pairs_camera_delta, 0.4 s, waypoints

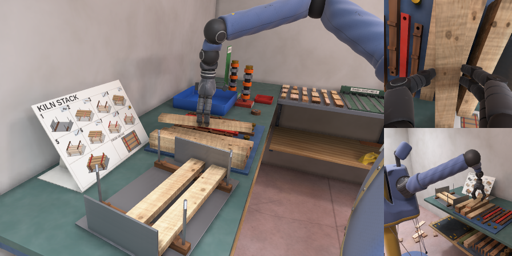R 56 -40 1103, -5 92 38, -20 37 -91, 52, tips 0 -38 176, 15 37 178, -15 37 177. Base. Camera 1372, 5 -92 -39

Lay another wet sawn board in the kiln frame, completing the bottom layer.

position x=-60 y=-15 z=-137 rotation rx=+1.1 ry=-23.4 rz=-10.4 grip=-15 thumb thumb_x=+0 thumb_y=+23 thumb_z=-7 index index_x=+0 index_y=-18 index_z=-4 middle middle_x=+0 middle_y=-18 middle_z=-4 | base forward=+0 left=+0 turn_left=+0.0
